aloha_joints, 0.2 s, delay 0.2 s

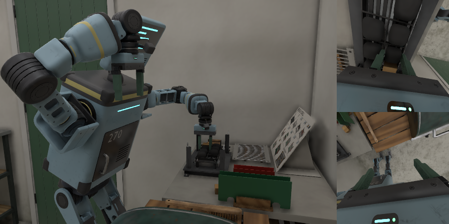R joints 158 54 -88 110 -48 115 -114, 325 -266 441, 0 0 -100, 0 -100 0, 110. L joints 113 79 -101 125 85 -83 -35, 372 371 89, 0 0 -100, -99 -14 0, 43. Torso joints 454. Base. Camera 772 -968 532, -41 90 -18, 91 41 -2
[1.968, 1.373, -1.757, 2.185, 1.488, -1.443, -0.615, 0.39, 2.750, 0.948, -1.542, 1.928, -0.832, 2.007, -1.982, 1.00, 0.454, 0.000, 0.000, 0.000]

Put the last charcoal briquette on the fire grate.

[1.980, 1.377, -1.743, 2.192, 1.500, -1.464, -0.613, 0.39, 2.751, 0.948, -1.542, 1.928, -0.831, 2.007, -1.982, 1.00, 0.454, 0.000, 0.000, 0.000]
